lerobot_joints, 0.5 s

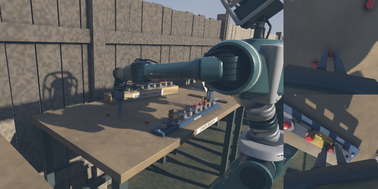R joints 81 82 -94 125 -99 80 -1, 340 -343 68, 0 0 -100, 71 -71 0, 25. L joints 82 22 -93 51 -91 81 -105, 610 196 44, 0 -1 -100, -72 70 0, 18. Torso joints 418. Base. Camera -188 912 417, 65 -72 -25, -74 -67 3
{"right_j1.pos": 80.9, "right_j2.pos": 81.7, "right_j3.pos": -94.3, "right_j4.pos": 124.9, "right_j5.pos": -99.0, "right_j6.pos": 79.9, "right_j7.pos": -0.9, "right_grip.pos": 23, "left_j1.pos": 82.2, "left_j2.pos": 21.6, "left_j3.pos": -93.4, "left_j4.pos": 50.5, "left_j5.pos": -91.3, "left_j6.pos": 80.7, "left_j7.pos": -104.9, "left_grip.pos": 16, "t1.pos": 418.2, "forward.pos": 0.0, "left.pos": 0.0, "turn_left.pos": 0.0}

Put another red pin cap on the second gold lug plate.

{"right_j1.pos": 81.7, "right_j2.pos": 82.0, "right_j3.pos": -93.4, "right_j4.pos": 125.3, "right_j5.pos": -98.0, "right_j6.pos": 81.1, "right_j7.pos": -1.0, "right_grip.pos": 23, "left_j1.pos": 86.9, "left_j2.pos": 31.4, "left_j3.pos": -92.9, "left_j4.pos": 87.9, "left_j5.pos": -92.1, "left_j6.pos": 85.4, "left_j7.pos": -66.7, "left_grip.pos": 0, "t1.pos": 418.2, "forward.pos": 0.0, "left.pos": 0.0, "turn_left.pos": 0.0}
